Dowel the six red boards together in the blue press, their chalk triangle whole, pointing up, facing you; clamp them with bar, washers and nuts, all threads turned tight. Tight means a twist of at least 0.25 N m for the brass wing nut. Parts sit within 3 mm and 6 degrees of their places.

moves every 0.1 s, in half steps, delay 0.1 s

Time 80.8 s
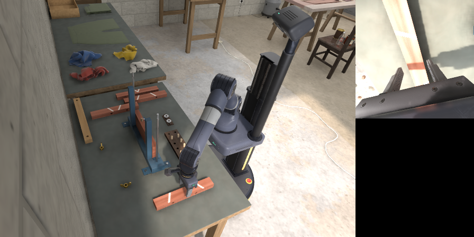C542 R523746402500600500457500590060e558643467

hold
hold
hold
R501496503
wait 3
R501504503
R502510504
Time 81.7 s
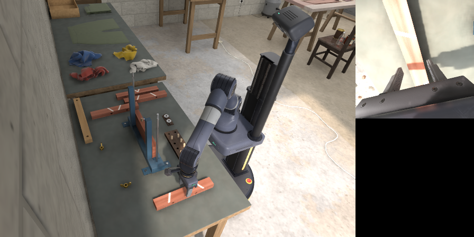C542 R523746402500600500457500590060e558643467

R504520505
R503528507
R501534506500502500500
R501534503
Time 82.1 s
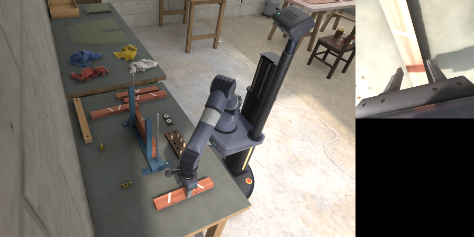C542 R523751403500600500457500590060e557645465

R502528501
R502518501
hold
R501500503
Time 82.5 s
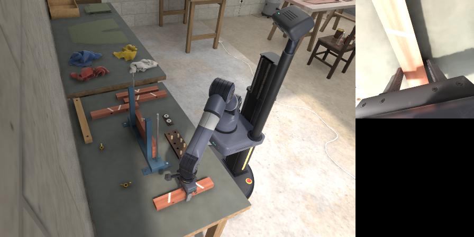C542 R524756403500600500458500591060e557646464

hold
hold
R499498502500500500460
R499498502500500500460
R501500503500500500460
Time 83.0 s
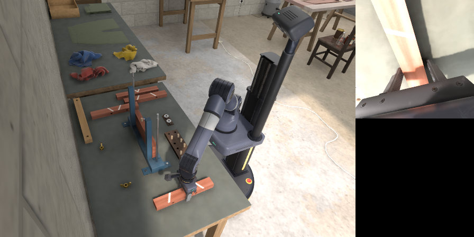C542 R523756403500600500458500591051e556647464

R502500501499500502460
R501498503500500500490
R501498503500500500490
R501496503500500500490
R502488501
R502474501
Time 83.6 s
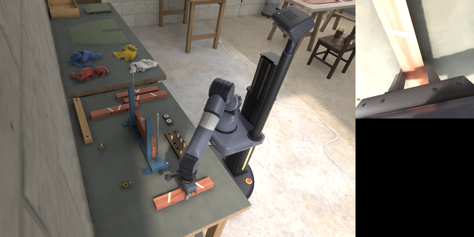C542 R523756403500600500458500591044e557646464

R501458503
R496438509498494506500
R489420524497486512500
R483408541493476517500
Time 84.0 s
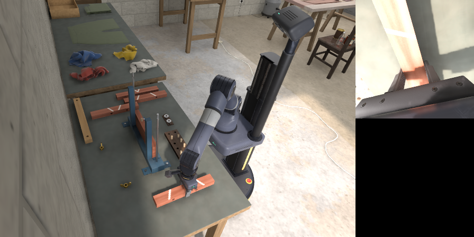C542 R523746404497600499455499589044e560639470

R477402557492468523500
R474398569493466529500
R472396572495466530500
R471398574495466530500
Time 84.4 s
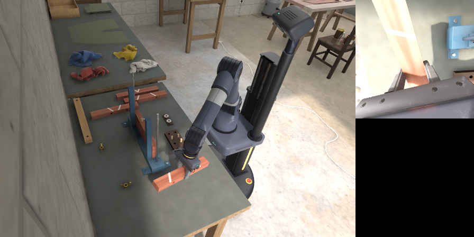C542 R517725417480598491436494576044e569625490

R471396577494466534500
R474398576494468534500
R473394578495468537500
R470396578495468540500
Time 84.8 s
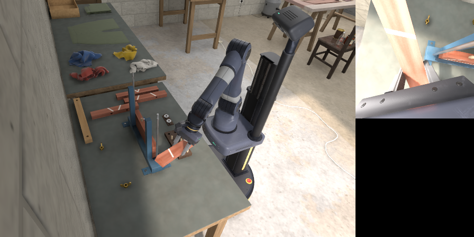C542 R511703433460589478421479558044e582617513

R467398576496470543500
R461398577500472548500
R452404576502474552500
R438412577504478555500
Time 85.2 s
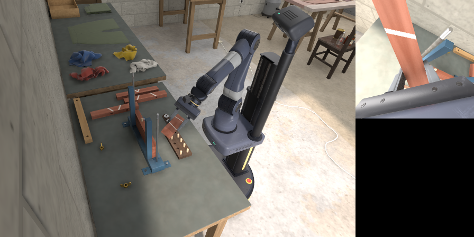C542 R503681449439572465421453540044e597617531

R423426574509482556500
R407440568513486556500
R394452567517490559500
R392468563518494560500
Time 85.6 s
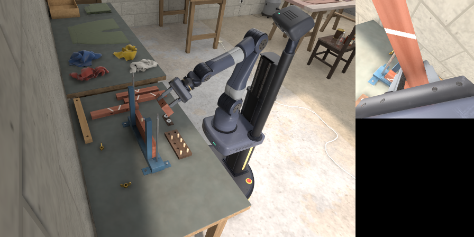C542 R486666464420544460443422526044e602618531

R395480562518498560500
R411500556519496555500
R432520549522496550500
R459534533520496542500
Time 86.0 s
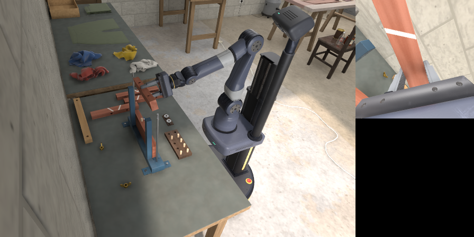C542 R465664476409513460481402511044e589616523

R481540518516498530500
R496534507511498517500
R499524502
R500512500
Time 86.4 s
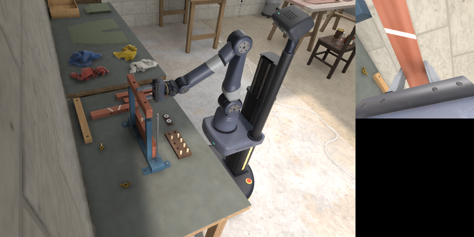C542 R462671480409500459500400500044e579617521

R500506500
hold
hold
hold
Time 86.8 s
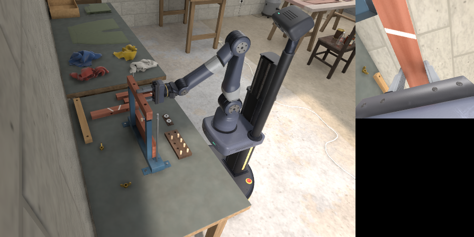C542 R461673480409500459500400500044e578617520

hold
hold
R500500500
hold
hold
R502498501
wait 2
R500502500499500502500
R501504498497498501500
